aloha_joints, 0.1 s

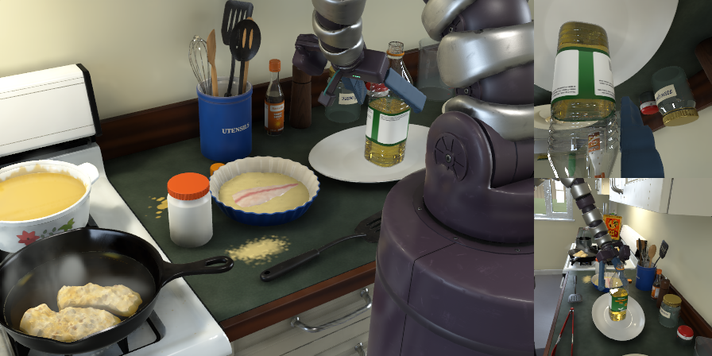R joints 6 18 9 25 65 -12 -37, 646 -307 154, 38 -59 -72, 85 53 1, 116. Torso joints 405. Camera -403 570 746, 74 -44 -51, -51 -86 1
[0.097, 0.314, 0.153, 0.441, 1.129, -0.215, -0.653, 1.00, 0.405]

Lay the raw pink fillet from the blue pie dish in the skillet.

[0.069, 0.280, 0.154, 0.466, 1.175, -0.223, -0.661, 0.97, 0.405]
